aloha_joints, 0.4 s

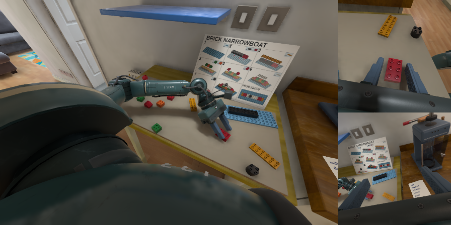R joints 48 75 18 139 -86 86 39, 346 -274 388, 87 33 -38, 34 -94 -5, 110. L joints 58 47 -66 105 -72 59 -54, 425 52 43, -8 -78 -62, -99 11 -1, 46. Torso joints 356. Base. Head 41 47. Camera 89 52 424, 51 45 -73, 66 -75 0
[1.007, 0.812, -1.160, 1.827, -1.259, 1.021, -0.940, 0.42, 0.839, 1.309, 0.310, 2.419, -1.509, 1.509, 0.677, 1.00, 0.356, 0.000, 0.000, 0.000, 0.719, 0.818]

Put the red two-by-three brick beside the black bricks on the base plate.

[0.994, 0.811, -1.164, 1.821, -1.263, 1.014, -0.953, 0.42, 0.839, 1.310, 0.310, 2.419, -1.509, 1.509, 0.677, 1.00, 0.356, 0.000, 0.000, 0.000, 0.716, 0.818]
